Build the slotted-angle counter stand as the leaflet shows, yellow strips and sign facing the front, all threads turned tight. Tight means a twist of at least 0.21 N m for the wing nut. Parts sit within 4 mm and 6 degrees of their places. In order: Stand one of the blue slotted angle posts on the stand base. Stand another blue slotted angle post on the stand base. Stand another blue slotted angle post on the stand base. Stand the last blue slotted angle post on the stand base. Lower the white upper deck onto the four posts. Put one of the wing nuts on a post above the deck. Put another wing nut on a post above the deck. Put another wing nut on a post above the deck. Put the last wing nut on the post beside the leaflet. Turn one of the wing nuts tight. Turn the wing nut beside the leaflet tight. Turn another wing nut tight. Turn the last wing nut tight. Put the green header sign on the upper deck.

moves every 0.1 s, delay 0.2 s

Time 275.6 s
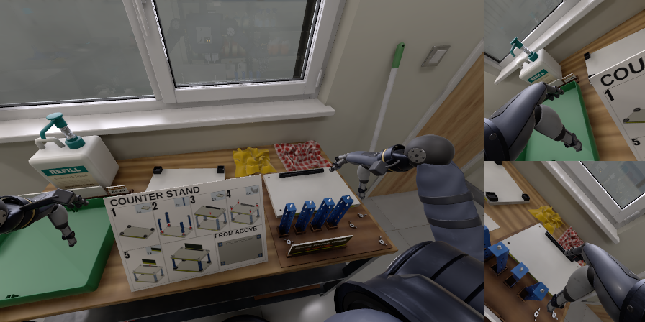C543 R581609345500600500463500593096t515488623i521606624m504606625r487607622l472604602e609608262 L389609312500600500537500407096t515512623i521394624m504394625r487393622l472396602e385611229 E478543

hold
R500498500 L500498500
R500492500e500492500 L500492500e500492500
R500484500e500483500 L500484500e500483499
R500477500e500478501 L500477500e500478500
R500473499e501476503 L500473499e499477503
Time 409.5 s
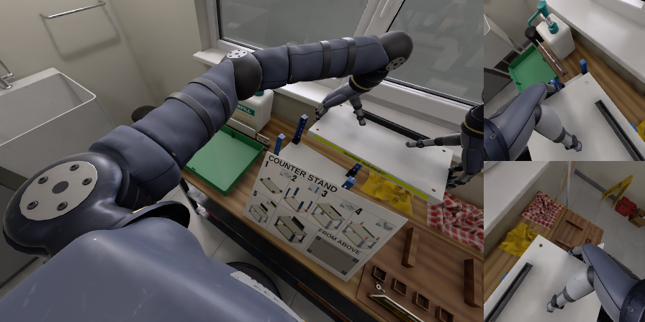C554 R620596320480591535570539440096t515488623i521608623m504607625r487607622l472604602e615563241 L576596361536591482565461435096t515512623i521390622m504394625r488393621l472394601e496550342 E537554

R487505512e496497508 L507504495i499518505l499498498
R486512517i499479505e494497511 L505512501499502497500l499498498
R484518523502498500500e490501516 L504518506m501508502l499498498
R482525527502499500500e486507519 L503525512500502497500l499498498
R481529530502499500500 L503528515500503497500l499498498
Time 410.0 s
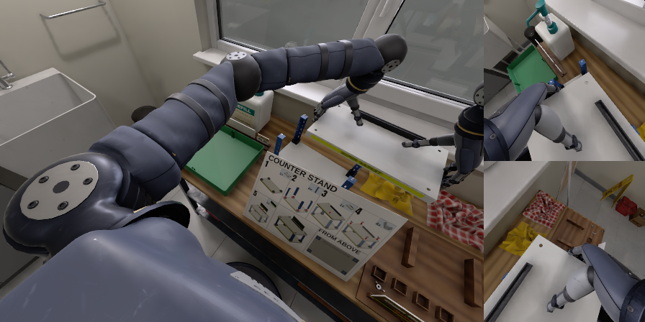C554 R620599323480591535570539439096t515488623i521608623m504607625r487607622l472604602e614562243 L576599363537591482565461435096t515512623i521390622m504394625r488393621l472394601e495552343 E537554

R481531531503499500500 L503530516500503497500l499498498
R481530531 L503529516500503497500r500510503l499498497
R482527528503498499500 L503526513500502497500l499498497
R483522526 L504522510500502497500l499498497
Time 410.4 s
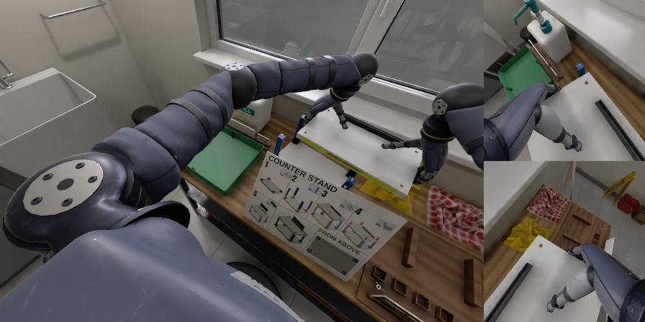C554 R617611332482591537569538439096t515488623i521608623m504607625r487607622l472604602e609566250 L573612373537591482563461433096t515512623i521390622m504394626r488393621l472394601e494558343 E537554

R484516520502499500500i499481504 L506515504500502497500r501510502l499498497
R485509515 L507509498500502497500m501507500l499498497
R487502511 L509502494i500518505l499498497
Ll499498497
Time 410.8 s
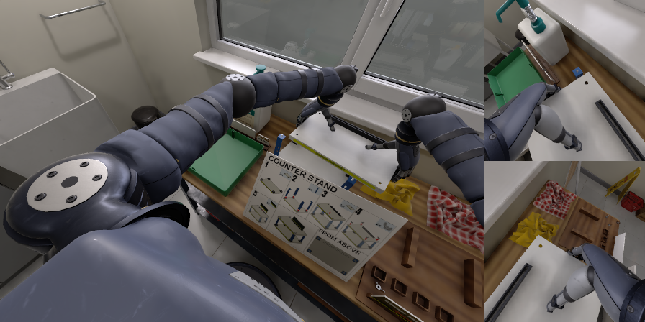C554 R615623340484591538569538438096t515488623i521607624m504607625r487607622l472604602e601570258 L571623382539591483562461432096t515512623i521390623m504394626r487393622l472394601e494563342 E537554

Ri500482504 L510497489m500507501l499498497
L510497489l499498497
Ri500483504 Ll499498497
Lm500506501r501509502l499498497
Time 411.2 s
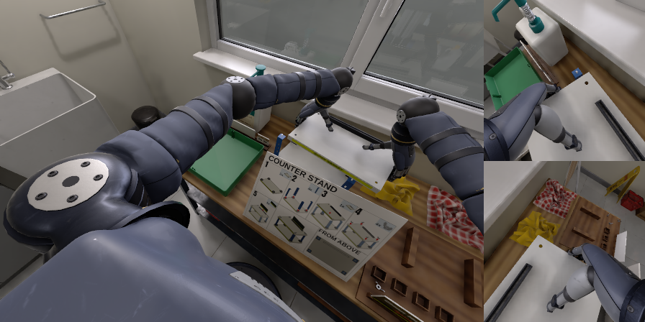C554 R614624341484591538569538438096t515488623i521607624m504607625r487607622l472604602e601570258 L571624383539591483562461432096t515512623i521391623m504394625r488394622l472394601e493564342 E537554

Ll499497497
Ll499497497
Ri499484504 Ll499497497
Lm501506501l499498497
Ll499498497
Lr500508502l499498497
Ri499485504 Ll498498497
Ll498498497
Ll499498497
Ll499498497
Lr501508502l499498497
Ll499498497
Ri500485504 Ll499498497
Ll499498497
Ll499498497
Ll499498497
Ll499498497
Ll499498497
Ri499486504 Ll499498497
Ll499498497
Ll499498497
Ll499498497
Ll499498497
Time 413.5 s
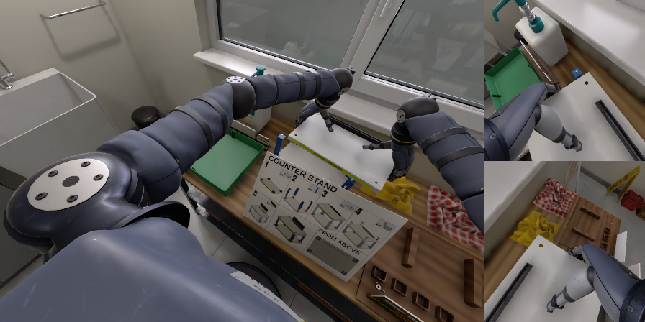C554 R614623341484591538569538438096t515488623i521608623m504607625r487607622l472604602e601570258 L571624383539591483562461432096t515512623i521390623m504394625r488393622l472394601e494564342 E537554

Rm499499500 Lm500506500l499498497
Ri500484504 Ll499498497
Ll499498497
Lm500506501r500507501l499498497
Rm500499500 Ll499498497
R488498507 Ll499498497
R487498508i499483504 L507496492l499498497
R484497511m500498500 L504497495l499498497
R480497515 L500497499r501507502l499498497
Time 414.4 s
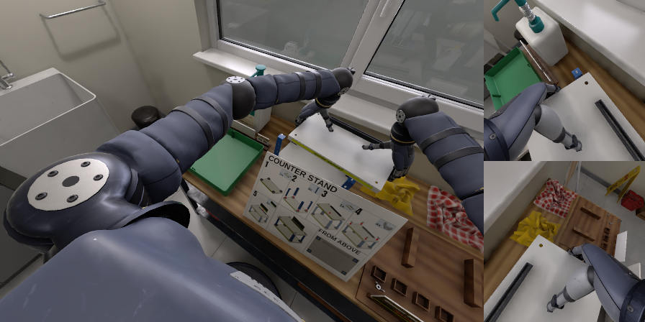C554 R614624341484591538569538438096t515488623i521608623m504607625r487607622l472604602e600570259 L571624383539591483562461432096t515512623i521390622m504394625r487393621l472394601e494564342 E537554

R476497519 L497497503499502498500l499498497
R473498522m501499501 L494498506l499498497
R472499522502498500500 L493500507l499498497
R475503520 L496503504499502498500l499498497
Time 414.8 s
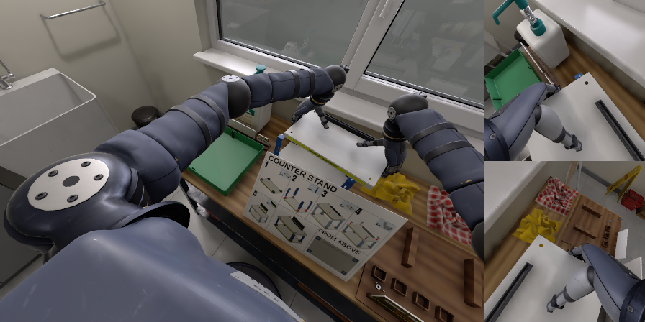C554 R610624345484591538569538438096t515488623i521608623m504606625r487607622l472604602e597570262 L567624387539591483561461431096t515512623i521390622m504394625r487393621l472394601e491564343 E537554

R479506516502498501500i500483504 L500506500m501506501l499498497
R484509511i500482504 L505509495l499498497
R487510508 L508510493r501507502l498498498e504502498
R488507506 L510507491l498498498
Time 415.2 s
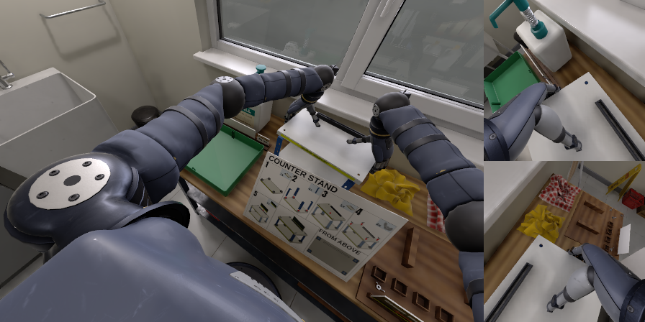C554 R605627351484591538569538438096t515488623i521608623m504606626r487607622l472604602e590570267 L562627393539591483561461431096t515512623i521390622m504394625r487393621l472394601e488565345 E537554

R488504506 L510502491l499498497
Rm499499500 L510499490l499498497
Lr500507502l499498497
L510497490l499498497
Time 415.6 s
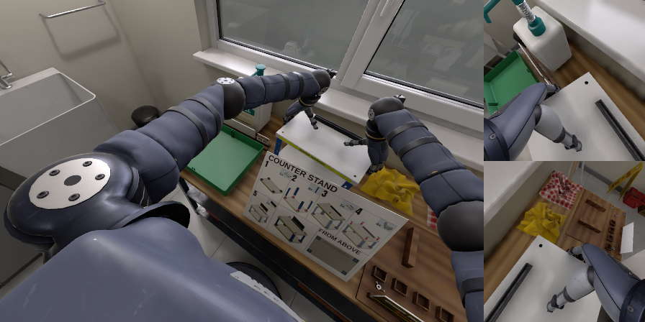C554 R604630351484591538569538438096t515488623i521608623m504606626r487607622l472604602e588572268 L561630393539591483561461431096t515512623i521390623m504394625r488393621l471394601e488566344 E537554

Ll499498497
Ri499483504m500499499 Ll499498497
Ll499498497
Ll499498497
Ll499498497
Rm500500501 Ll499498497
Ll499498497
Lm500505502l499498497
Ll499498497
R489498506 L510498490l499498497
R489499506 L511499490l499498497
R488501505e496497504 L511501490499502498500m501506500r501507502l499498497
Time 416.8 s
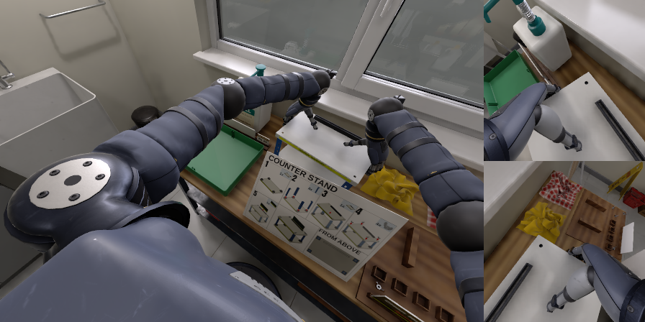C554 R604630351484591538569538438096t515488623i521608623m504606626r487607622l472604602e588572268 L561631393539591483561461431096t515512623i521390622m504393626r487393622l472394601e488566345 E537554

R488503505501499500500i500483504 L511504490l499498497
R489504506i500483504 L510505490l499498497
R488506506 L510505490499502498500l499498497
R489505506e495498503 L510504490l499498497
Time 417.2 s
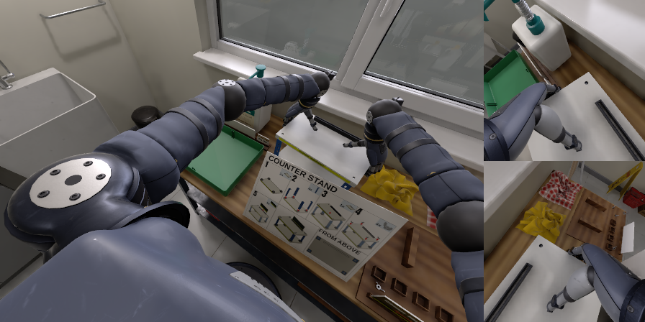C554 R604632351485591538569538438096t515488623i521608623m504606626r487607622l472604602e588572268 L562633393539591483561461431096t515512623i521390623m504394626r488393622l472394601e488567344 E537554

R489503506e496496503 L511502490l499498497
L511500490l499498497
Lr501506502l499498497
Lm500505500l499498497
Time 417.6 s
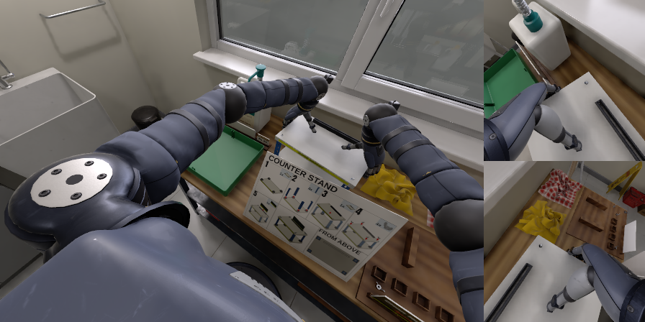C554 R605635351485591538569537438096t515488623i521608623m504606626r487607622l472604602e587571269 L562635393539591483561461431096t515512623i521390623m504394625r488393622l472394601e489568344 E537554

Ll499498497
Lr500506502l499497497
Ri499484504 Lm500505501l499497497
Ll499498497
Ll499498497
Ri499484504 Lr500506501l499498497
Lm500505501l499498497
Ll499498497
Ri499484504 Ll499498497
R491499504i499484504 L508499493l499498497
R494499501i499484504 L505500496l499498497
R498499497 L500500500l499498497
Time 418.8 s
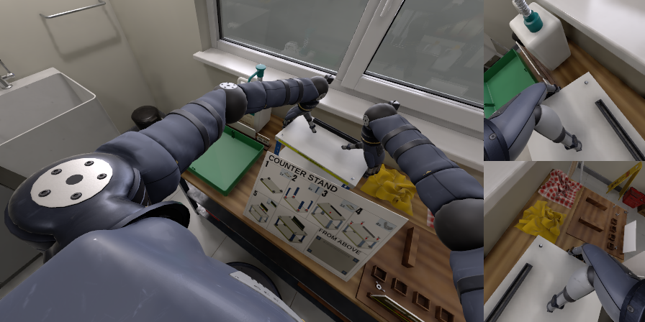C554 R605635351486591538569537438096t515488623i521608623m504606626r487607622l472604602e587571269 L562635393539591483561461431096t515512623i521390623m504394625r487393622l472394601e489568344 E537554

R503499493 L495500504l499499499
R507498491i500492502 L491500508m500502500l500501500
R509497490501499501500i500498500 L489499511m500498499r500497499
R509490490i500505498 L488492511m500496499r500495499
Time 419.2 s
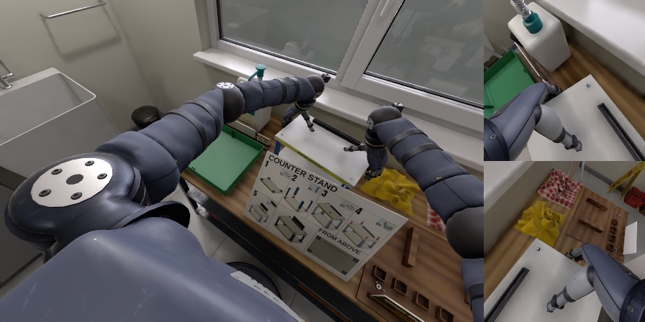C554 R606635348484591539569538439096t515488623i520594627m504606626r487607622l472604602e591572266 L560635395540590482560460430096t515512623i521400626m504398626r488399623l472395602e487568344 E537554

R509482490i501512497 L489483510i500494499m500496499l500498499
R506470494i501514496 L493470506i500488497m500497500r500497499
R502462497i501512497 L496461503i500488497
R500464500e506480500 L499462501i500492498e493480504
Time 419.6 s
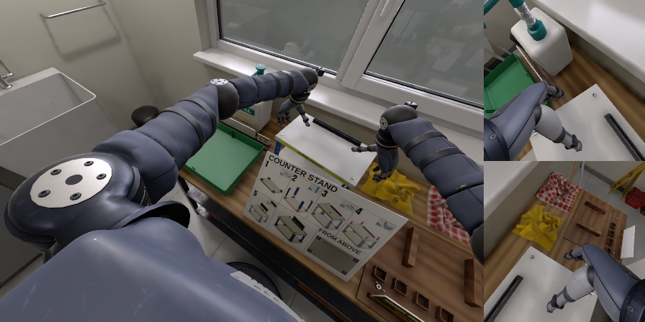C554 R610629344484590540569539440096t515488623i521596627m504606626r487607622l472604602e598571261 L555630400540590482559459430096t515512623i521404627m504395625r488394622l473397603e484567346 E537554

R500473500 L499471500e496483503
R500484500i500503499 L500483500
hold
hold
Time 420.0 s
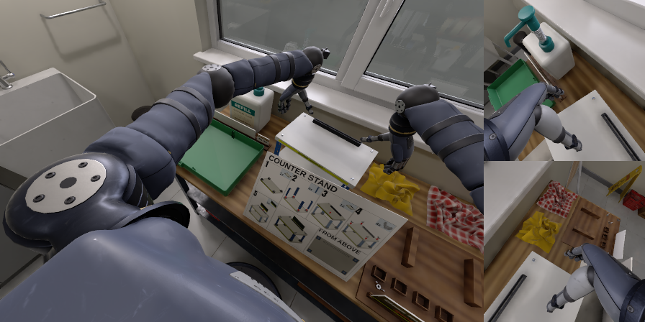C554 R610616344484590540569539440096t515488623i521604625m504606626r487607622l472604602e601564261 L555617400540590482559459430096t515512623i521395624m504394625r487393621l472396602e482560349 E537554

hold
hold
hold
hold
hold
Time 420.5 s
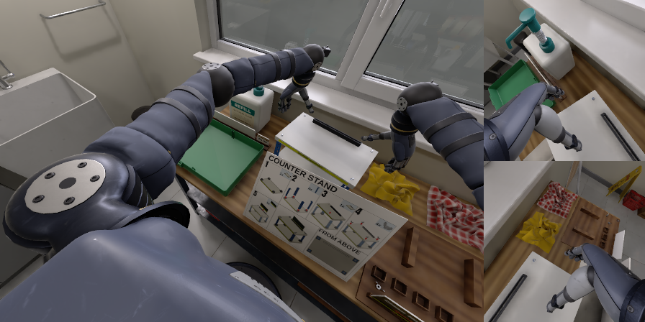C554 R610616344483590540569539440096t515488623i521606624m504606626r487607622l472604602e601564261 L555616400540590481559459430096t515512623i521395625m504394625r487393621l472396602e481559348 E537554

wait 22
E492501
E470502
E438504
E404505
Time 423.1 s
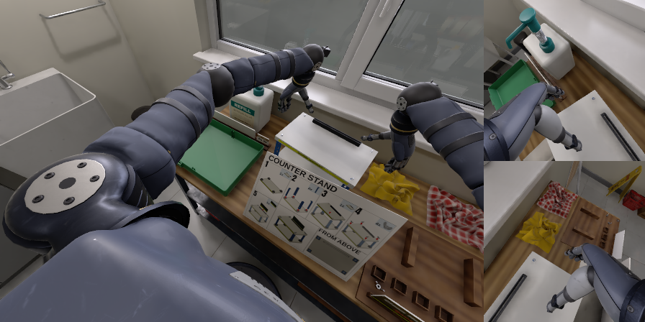C554 R608616346483590539570539441096t515488623i521606624m504606626r487607622l472604602e600564262 L552616401540590482560459431096t515512623i521395625m504394625r487393621l472396602e480559348 E536554

E378506
E363507
E362507
E376507
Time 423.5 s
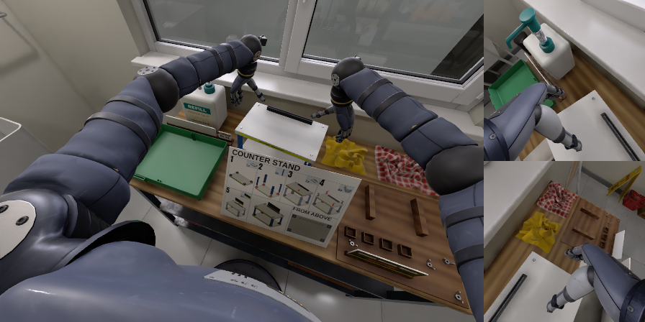C555 R565615377471590532586539467096t515488623i521606624m504606626r487607622l472604602e585563295 L494616410544590496579459455096t515512623i521395625m504394625r487393621l472396602e443559337 E517555

E404505
E440503
hold
hold
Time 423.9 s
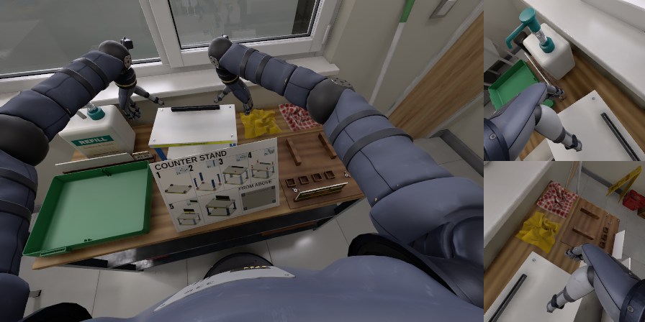C556 R481615392459590512591539516096t515488623i521606624m504606626r487607622l472604602e540563332 L402615384540590520591459502096t515512623i521395625m504394625r487393621l472396602e397558294 E486557

hold
hold
hold
hold
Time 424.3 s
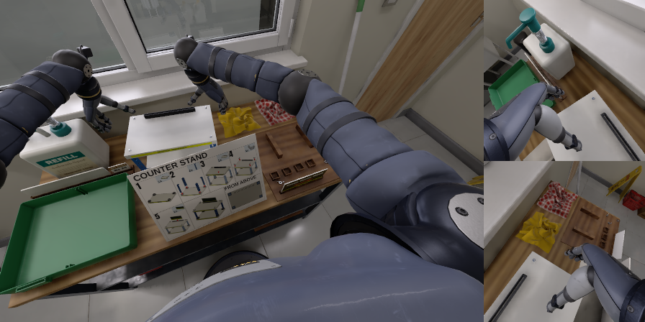C557 R464615390458590508588539526096t515488623i521606624m504606626r487607622l472604602e529563336 L387615373537590524591459512096t515512623i521395625m504394625r487393621l472396602e391558284 E480557

hold
Rl501497502
Ri499500500m500496500r500499500
Ri498500500m500478496r500484502l501496503
Ri496500500m501452480r501457492l503471506
Ri495500500m502445458r502437465l506443489
Rm502461455r503451446l506441462
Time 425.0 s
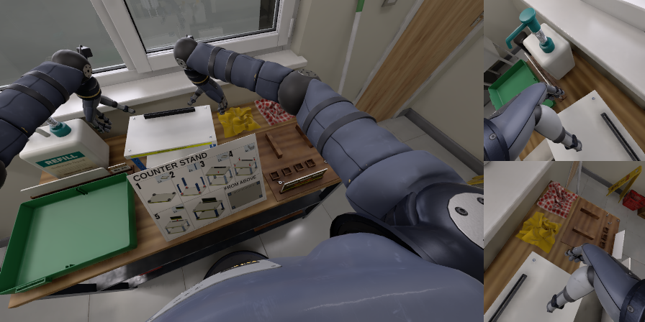C557 R464615390458590508588539526091t515488623i519606624m504582621r487589623l473596606e529563336 L387615373537590524591459512096t515512623i521395625m504394625r487393621l472396602e391558284 E480557

Rr502477454l504466452
Rl501493467
Rm500500495l500501489
Rr500500498l501500498
